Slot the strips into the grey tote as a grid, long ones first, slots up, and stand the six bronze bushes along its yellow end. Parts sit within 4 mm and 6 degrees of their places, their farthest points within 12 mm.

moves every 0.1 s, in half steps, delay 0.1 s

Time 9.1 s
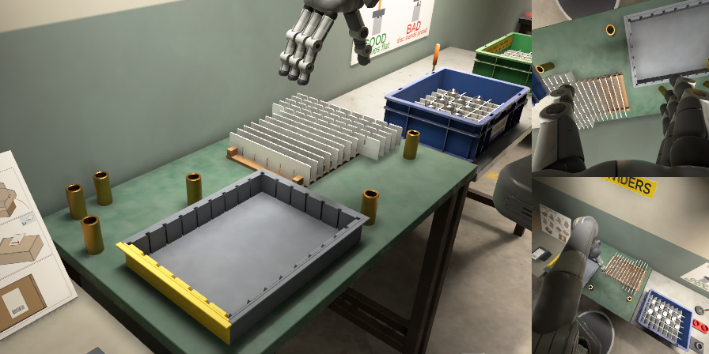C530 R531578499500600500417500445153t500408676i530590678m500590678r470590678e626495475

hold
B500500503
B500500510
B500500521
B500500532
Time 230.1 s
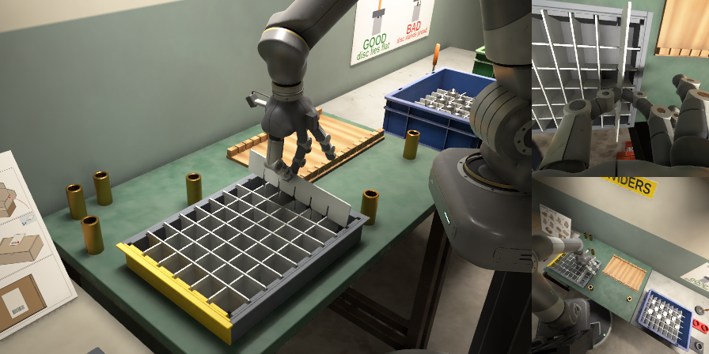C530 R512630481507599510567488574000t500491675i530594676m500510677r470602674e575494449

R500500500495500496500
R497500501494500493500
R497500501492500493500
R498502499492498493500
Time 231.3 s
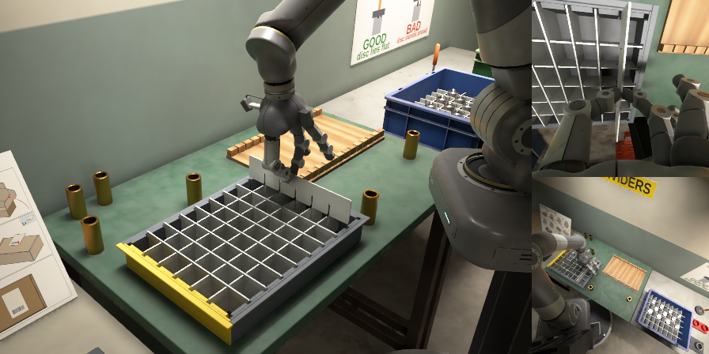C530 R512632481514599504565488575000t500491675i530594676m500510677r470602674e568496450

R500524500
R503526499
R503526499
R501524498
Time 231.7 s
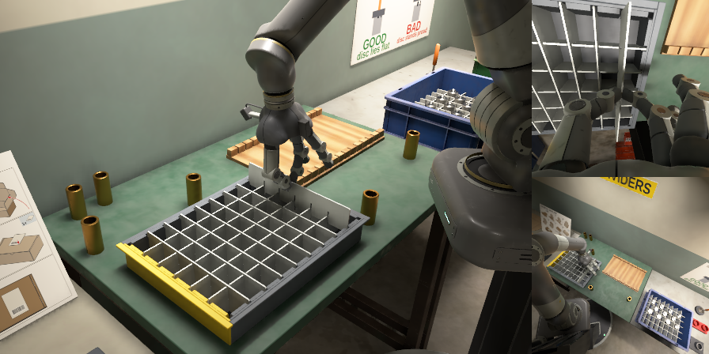C530 R512637481514599504565488575000t500491675i530594676m500510677r470602674e565497450

R500524500
R503524499
R503524499t500520490m500466480r500499500
R504524500
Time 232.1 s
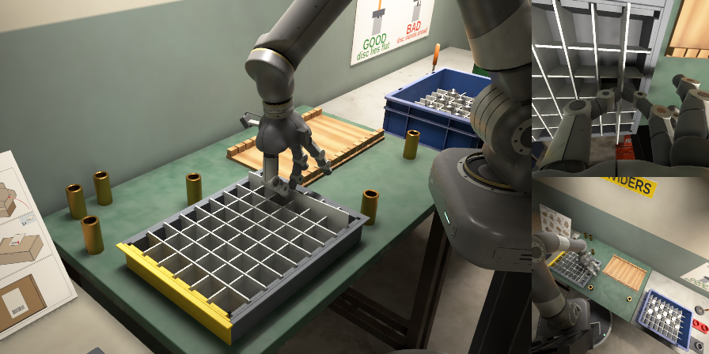C530 R511642481514599504565488575000t500491675i530594676m500510677r470601674e561499451

R505522498r500498500
R500518500498500499500r500497501
R500514500r500496502
R500512500498500499500r500496502
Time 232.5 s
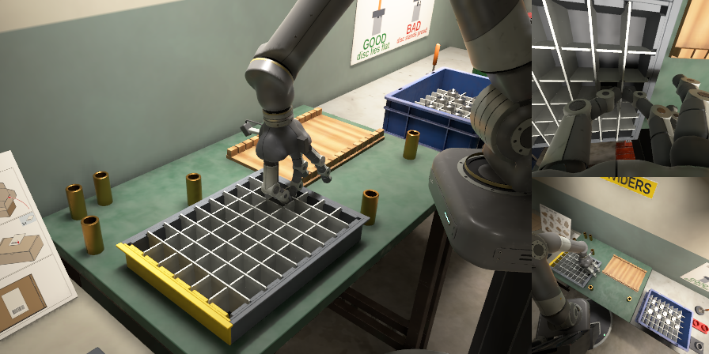C530 R512646481515599503565488575000t500491675i530594676m500510677r470598675e558501451

R500508500
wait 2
Rt500510496m500482492
R502506501t500500501m500499500r500501500
R502504501t500498500m500501500
R502502501t500497500m500502500
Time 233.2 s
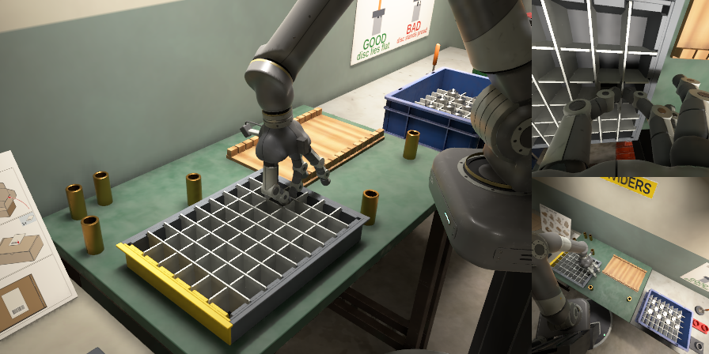C530 R512646481515599502565489575000t500489676i530594676m500512678r470596676e558501451

R500494500t500497499m500503499r500499500
R500482500t500491500i500509496m500508500r500507496
R500470500t500487500i500519490m500510500r500516491
R500464500t500489501i500518490r500520488
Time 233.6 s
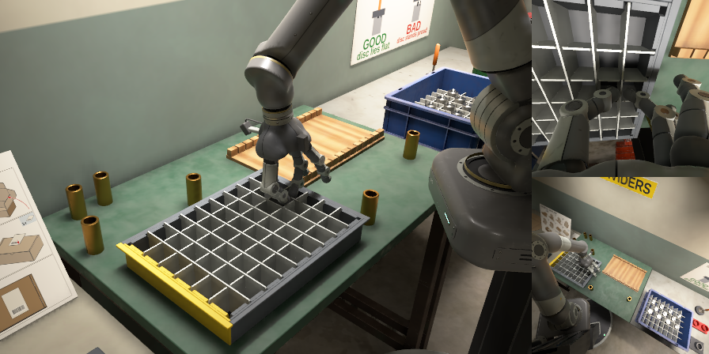C530 R512643481515599502565489575013t500482675i530602672m500518678r470603673e560500451

R500470500501500498500i500516489r500516489
R500482500i500513490r500513490
R500492500r500509492
Rr500506495
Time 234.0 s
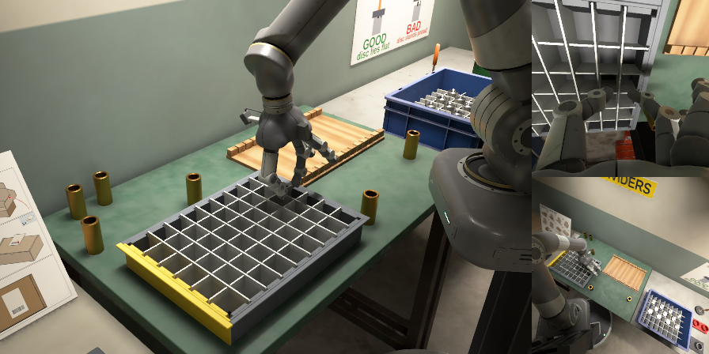C530 R512638481515599503565488575024t500476676i530621660m500522678r470621660e563498451

Ri500504497r500503497
hold
R500498500t500495500m500505500r500501499
R500488500t500487500m500513500
R497476501t500487500m500513500
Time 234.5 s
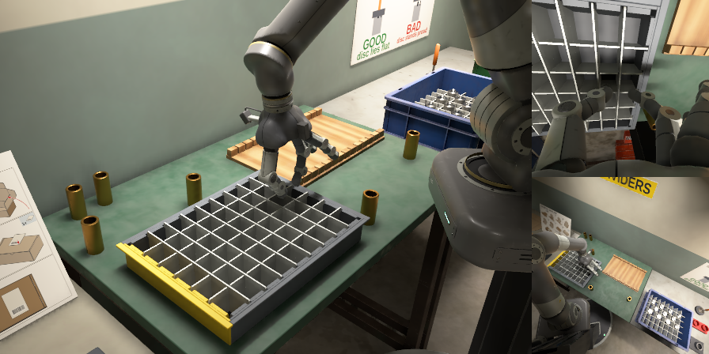C530 R512637481515599503565488575033t500471676i530625657m500527678r470624657e564498451

R483464504t500490500
R464458509499500502500
R437468518501500503500
R418484523503500503500
